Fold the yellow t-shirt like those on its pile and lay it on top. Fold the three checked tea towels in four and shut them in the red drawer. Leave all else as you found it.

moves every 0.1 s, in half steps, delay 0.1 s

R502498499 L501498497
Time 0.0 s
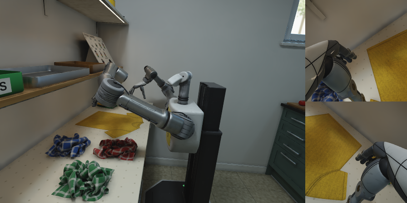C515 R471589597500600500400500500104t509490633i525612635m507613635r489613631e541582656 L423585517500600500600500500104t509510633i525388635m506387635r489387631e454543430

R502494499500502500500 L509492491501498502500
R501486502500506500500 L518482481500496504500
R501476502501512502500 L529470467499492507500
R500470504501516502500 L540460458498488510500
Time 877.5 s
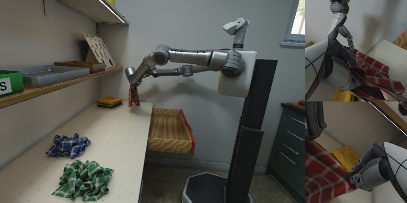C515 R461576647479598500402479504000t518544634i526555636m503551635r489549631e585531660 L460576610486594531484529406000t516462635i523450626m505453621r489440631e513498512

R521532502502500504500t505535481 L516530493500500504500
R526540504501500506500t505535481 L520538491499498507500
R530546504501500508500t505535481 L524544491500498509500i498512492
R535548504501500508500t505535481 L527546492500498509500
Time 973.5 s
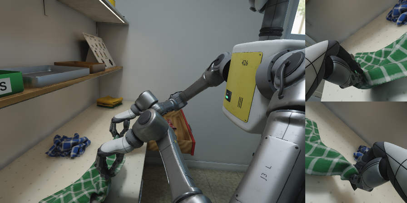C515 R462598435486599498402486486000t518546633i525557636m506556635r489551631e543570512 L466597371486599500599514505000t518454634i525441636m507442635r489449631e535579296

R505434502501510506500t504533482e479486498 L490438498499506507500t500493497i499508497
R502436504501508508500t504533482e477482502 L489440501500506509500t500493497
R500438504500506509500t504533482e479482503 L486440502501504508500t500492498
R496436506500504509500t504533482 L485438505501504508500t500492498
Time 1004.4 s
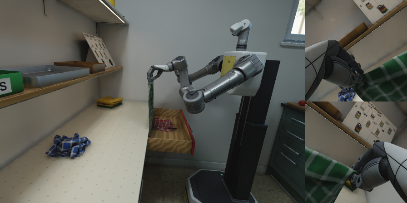C515 R499548606454588508413453516000t518546633i525557636m505556635r489551631e585556666 L496542538453588502588547496000t518455634i526443636m507444636r489449631e557555462

Rt504533482 Lt501491497
Rt504533482 L501498497t501491497
Rt504533482 Lt501491497
Rt504533482 Lt501491497
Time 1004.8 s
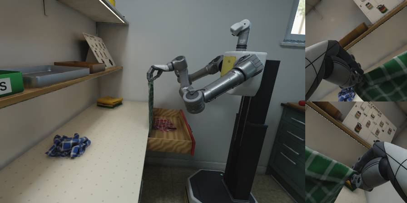C515 R499548606454588508413453516000t518546633i525557636m505556635r489551631e585556666 L496542538453588502588547496000t518455634i526443636m507444636r489449631e557555462

Rt504533482 Lt501491497
Rt504533482 Lt501491497
Rt504533482 L501500497t501491497
R495498498t504533482 L495500498t501491497
R487498500t504533482 L488498499t501491497
R478498499t504533482 L479498498t501491497
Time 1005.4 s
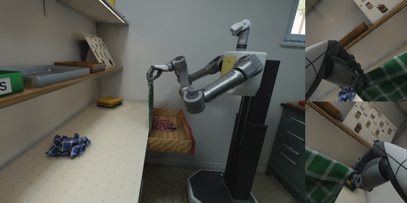C515 R499548606454588508413453516000t518546633i525557636m505556635r489551631e585556666 L496542538453588502588547497000t518455634i526443636m507444636r489449631e557555462

R471498500499500498500t504533482 L471500500501500497500t501491497
R467500500t504533482 L469500499t501491497
R465500501t504533482e484488494 L467500500t501491497
R468502502500500500500t504533482 L467502500500500500500t501491497
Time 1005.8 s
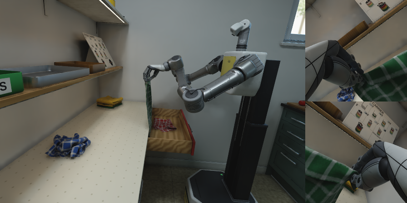C515 R492548606455589508412454516000t518546633i525557636m505556635r489551631e582555664 L490542538455589502589545497000t518455634i526443636m507444636r489449631e556554463

R468502502t504533482 L467504500t501491497
R468504502499500498500t504533482 L469504499500500500500t501491497
R467502500t504533482 L469504499t501491497e493488503
R469502499t504533482 L470504501502500499500t501491497e493488503
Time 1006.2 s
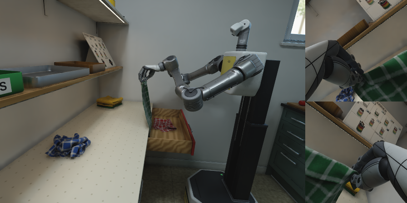C515 R484550607456590508412456516000t518546633i525557636m505556635r489551631e579553662 L482544538456590502590544497000t518455634i526443636m507444636r489449631e555552464

R471504500500500500500t504533482 L471506500t501491497
R471508500t504533482 L471508500500500500500t501491497
R471510500499500498500t504533482 L471510500499500498500t501491497
R472514502t504533482 L473516499t501491497
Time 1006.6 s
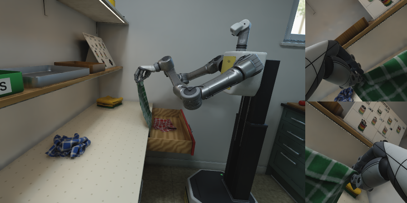C515 R477551607457590508411457516000t518546633i525557636m505556635r489551631e576552660 L475545538456590502590544497000t518455634i526443636m507444636r489449631e553551465

R474518501t504533482 L473518499t501491497
R475520498500500500500t504533482 L473520499500500500500t501491497
R475522498t504533482 L475522498t501491497
R474524501499500498500t504533482 L476524500502500499500t501491497
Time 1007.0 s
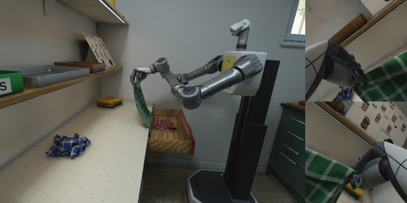C515 R471555608459591508411458516000t518546633i525557636m505556635r489551631e574552657 L468550539458591501591542497000t518455634i526443636m507444636r489449631e553551466

R476524500t504533482 L476524500501500497500t501491497
R476522500t504533482e490498487 L476524500t501491497
R476522500500500500500t504533482 L476522500t501491497
R476522500499500498500t504533482 L476522500500500500500t501491497
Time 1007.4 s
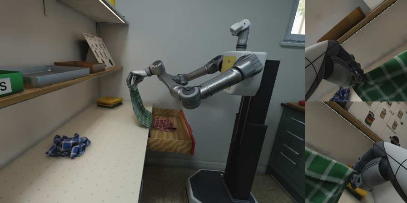C515 R465561608460591507410459516000t518546633i525557636m505556635r489551631e573553655 L462555539459591501591541497000t518455634i526443636m507444636r489449631e553551468

R478522499t504533482 L478522499501500497500t501491497
R478522499499500498500t504533482 L478524499t501491497e493494510
R478524499t504533482 L478524499499500498500t501491497
R478524501501500497500t504533482 L477524497499500498500t501491497
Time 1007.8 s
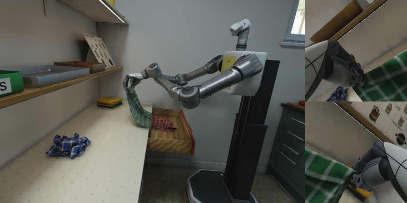C515 R459567608462592507409461517000t518546633i525557636m505556635r489551631e571553652 L456561539461592502592539497000t518455634i526443636m507444636r489449631e552551470

R478524501501500497500t504533482 L478524499501500497500t501491497
R478524499499500498500t504533482 L480524500501500497500t501491497
R479524498499500498500t504533482 L480524500t501491497
R480524500499500498500t504533482 L479524498501500497500t501491497
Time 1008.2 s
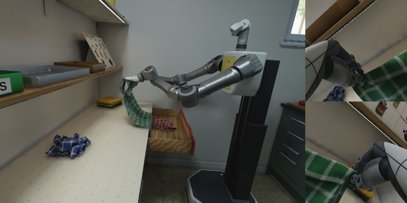C515 R454573608464593507409463517000t518546633i525557636m505556635r489551631e569554648 L451567539463593501593537497000t518455634i526443636m507444636r489449631e551550473

R478524501499500498500t504533482 L479524498t501491497
R478524501499500498500t504533482 L478524501501500497500t501491497i498507497
R480524500499500498500t504533482 L478526501t501491497
R479524498498500496500t504533482 L479526498499500498500t501491497
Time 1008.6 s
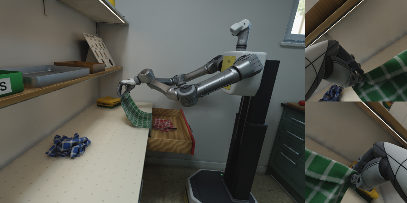C515 R448579609466594506408465517000t518546633i525557636m505556635r489551631e567554644 L446573540466594502594535497000t518455634i526443636m507444636r489449631e551550477

R479524498500500496500t504533482 L482524499500500496500t501491497
R483522501t504533482 L484520499t501491497
R487518500499500498500t504533482 L486518498499500498500t501491497
R491512500t504533482e485490482 L489514501t501491497
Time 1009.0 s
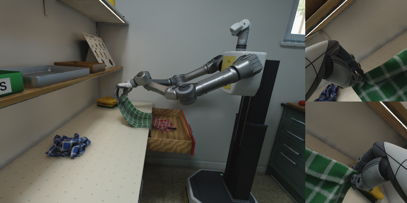C515 R444585609469595506407468517000t518546633i525557636m505556635r489551631e564553639 L441579540468595502595532497000t518455634i525442636m507443636r489449631e550549481

R494506501t504533482 L494508501t501491497
R498502501t504533482 L499502498500500500500t501491497
R501500497500500500500t504533482 Lt501491497
Rt504533482 Lt501491497
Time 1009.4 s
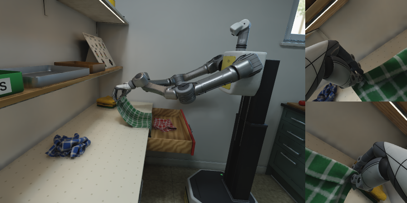C515 R441587609469595505406469517000t518546633i525557636m505556635r489551631e563552638 L439582540469595501595531497000t518455634i525442636m507443636r489449631e549549484

Rt504533482 Lt501491497
Rt504533482 Lt501491497
Rt504533482 Lt501491497
Rt504533482 Lt501491497
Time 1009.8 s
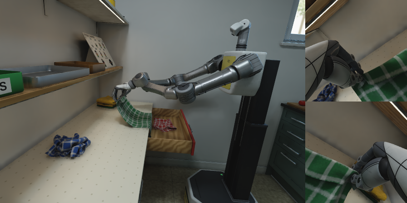C515 R441587609469595505406469517000t518546633i525557636m505556635r489551631e563552638 L439582540469595501595531497000t518455634i525442636m507443636r489449631e549549484

R502496499t504533482 L499498498t501491497
R497496499t504533482 L495498498t501491497
R493498499t504533482 L491498500t501491497
R491498500t504533482 L487498500t501491497
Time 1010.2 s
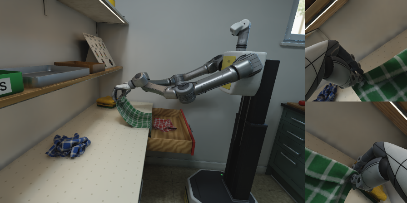C515 R441587609469595505406469517000t518546633i525557636m505556635r489551631e562552637 L438582540469595501595531497000t518455634i525442636m507443636r489449631e549548484

R488496499t504533482 L483496501t501491497
R487496500t504533482 L481496502t501491497
R485496500t504533482 L482498499t501491497
R485496500t504533482 L479496498t501491497
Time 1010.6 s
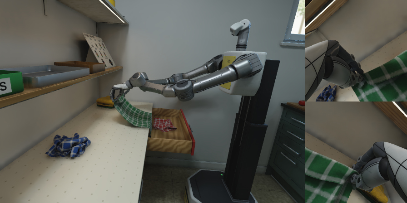C515 R438588609470595505406469517000t518546633i525557636m505556635r489551631e560550635 L434582540469595501595531497000t518455634i525442636m507443636r489449631e548545489

R486496498t504533482 L482496499t501491497
R488496499t504533482 L486496498500500500500t501491497
R493496499t504533482 L488496499t501491497
R496496500t504533482 L493496499t501491497
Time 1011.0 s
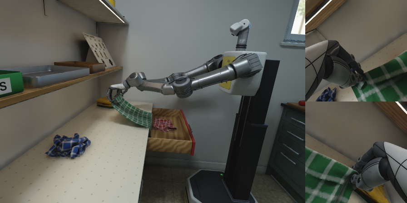C515 R434588609470595505406469517000t518546633i525557636m505556635r489551631e558548631 L429582540469595501595531496000t518455634i525442636m507443636r489449631e546542494

Rt504533482 Lt501491497
Rt504533482 L504496498t501491497
Rt504533482 Lt501491497
Rt504533482 Lt501491497
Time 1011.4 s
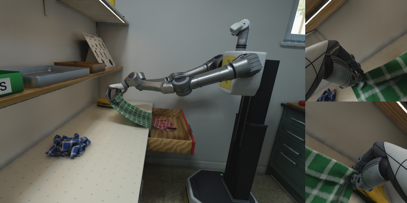C515 R433587609470595505406469517000t518546633i525557636m505556635r489551631e557548630 L428582540469595501595531496000t518455634i525442636m507443636r489449631e546540496

Rt504533482 Lt501491497
Rt504533482 Lt501491497
Rt504533482 Lt501491497
Rt504533482 Lt501491497
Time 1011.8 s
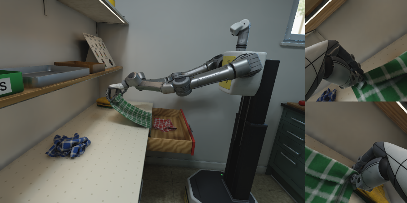C515 R433587609469595505406469517000t518546633i525557636m505556635r489551631e557548630 L427582540469595501595531496000t518455634i525442636m507443636r489449631e546540496

Rt504533482 Lt501491497
Rt504533482 Lt501491497
Rt504533482 Lt501491497
Rt504533482 Lt501491497
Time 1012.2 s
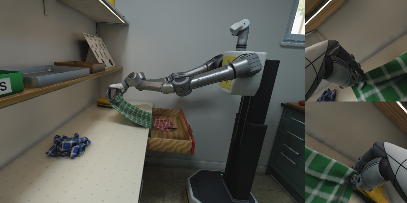C515 R433587609469595505406469517000t518546633i525557636m505556635r489551631e558548630 L428582540469595501595531496000t518455634i525442636m507443636r489449631e546540496

Rt504533482 Lt501491497
Rt504533482 L507496497t501491497
Rt504533482 Lt501491497
Rt504533482 L507498497t501491497
R507496497499500498500t504533482 L512498497t501491497
R512496497501498497500t504533482 L521496497501500497500t501491497
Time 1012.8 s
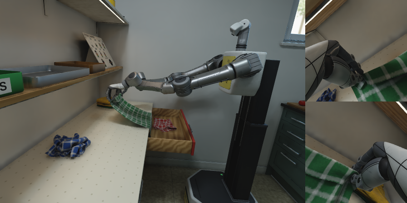C515 R433587609469595505406469517000t518546633i525557636m505556635r489551631e558548630 L428581540469595501595531496000t518455634i525442636m507443636r489449631e546541495

R518494496501496497500t504533482 L527494497500502496500t501491497
R521494497500496496500t504533482 L533494496500502496500t501491497e502508475
R523494496499496494500t504533482 L537494494500500496500t501491497e503508472
R524496496498496495500t504533482 L538496496500500496500t501491497e503510477
